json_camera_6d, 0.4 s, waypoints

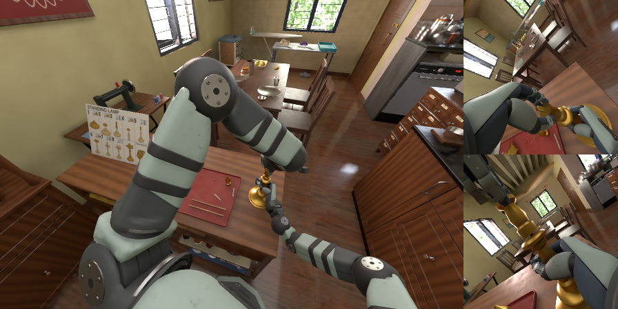R 118 120 705, -74 -47 48, 67 -55 50, 0, tips 13 39 102, 18 42 105, 4 36 103, -10 38 102. L 143 61 609, -1 69 72, -1 72 -69, 21, tips 13 -22 104, 21 -55 105, 5 -55 105, -9 -34 51. Base. Head 33 46. Camera 1549, 0 -69 -72
{"right": {"position": [0.118, 0.120, 0.705], "rotation": [-0.029, -0.694, -0.720, 0.673, -0.546, 0.499], "gripper": 0.000, "thumb": [0.013, 0.039, 0.102], "index": [0.018, 0.042, 0.105], "middle": [0.004, 0.036, 0.103], "ring": [-0.010, 0.038, 0.102]}, "left": {"position": [0.143, 0.061, 0.609], "rotation": [1.000, 0.013, 0.003, -0.007, 0.725, -0.689], "gripper": 0.021, "thumb": [0.013, -0.022, 0.104], "index": [0.021, -0.055, 0.105], "middle": [0.005, -0.055, 0.105], "ring": [-0.009, -0.034, 0.051]}, "base": [0.000, 0.000, 0.000], "head": [0.570, 0.803]}

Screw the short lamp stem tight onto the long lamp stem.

{"right": {"position": [0.119, 0.122, 0.706], "rotation": [-0.029, -0.694, -0.719, 0.675, -0.544, 0.498], "gripper": 0.000, "thumb": [0.018, 0.049, 0.098], "index": [0.016, 0.024, 0.095], "middle": [0.004, 0.035, 0.102], "ring": [-0.010, 0.038, 0.102]}, "left": {"position": [0.143, 0.063, 0.610], "rotation": [0.657, 0.548, -0.518, -0.754, 0.466, -0.463], "gripper": 0.005, "thumb": [0.015, -0.039, 0.099], "index": [0.019, -0.045, 0.102], "middle": [0.005, -0.049, 0.102], "ring": [-0.009, -0.035, 0.048]}, "base": [0.000, 0.000, 0.000], "head": [0.569, 0.803]}
